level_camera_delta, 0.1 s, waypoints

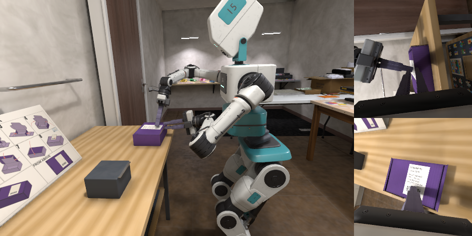R -129 326 1049, -24 91 -35, 2 37 93, 0. L -76 333 1037, -95 17 28, 18 98 -1, 16. Base. Camera 1206, -1 27 96, 100 4 0

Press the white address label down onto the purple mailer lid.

R508499499500500499500 L499500500499500501500 B500500500
